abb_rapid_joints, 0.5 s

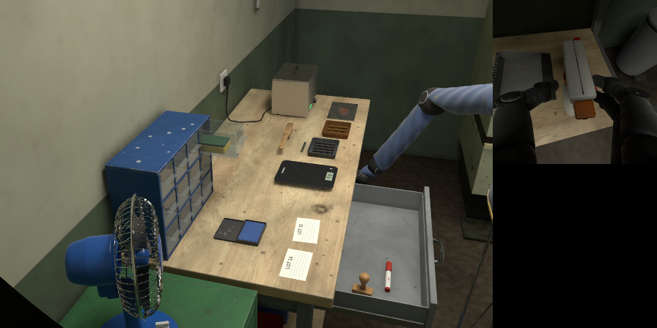R joints 56 59 -126 59 16 -12 -151, 759 -820 444, 69 -19 -70, -26 -97 0, 56, tips 0 -41 176, 15 38 178, -15 38 178. Torso joints 669. Camera 542 1360 1835, 25 -84 -48, -96 -28 -1
MoveAbsJ [56.1,58.9,-125.8,59.2,16.2,-12.1,-151.1], vmax, fine, tool0;
g_MoveTo 56.5;
Set_thumb [0.0,-40.9,176.3];
Set_index [15.2,38.0,178.3];
Set_middle [-15.2,38.0,178.4];
Set_torso [668.9];

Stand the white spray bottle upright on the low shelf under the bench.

MoveAbsJ [54.8,64.2,-126.7,69.6,20.7,-17.5,-155.6], vmax, fine, tool0;
g_MoveTo 56.0;
Set_thumb [0.0,-40.2,176.2];
Set_index [15.2,38.6,178.5];
Set_middle [-15.2,38.6,178.3];
